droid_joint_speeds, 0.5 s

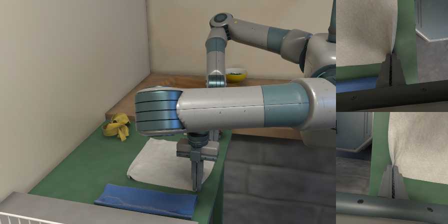R joints 102 33 -126 132 -105 62 11, 432 -155 13, 2 0 -100, 100 0 2, 2. L joints 97 31 -119 130 -104 67 10, 441 132 13, 3 0 -100, -100 0 -3, 2. Torso joints 747. Base. Camera 241 1066 694, 27 -88 -39, -96 -28 -4

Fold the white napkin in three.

[0.10, 0.02, 0.08, -0.23, 0.58, 0.03, -0.49, 1.00, 0.09, 0.02, 0.10, -0.23, 0.55, 0.04, -0.43, 1.00, 0.000, 0.000, 0.000, 0.000]
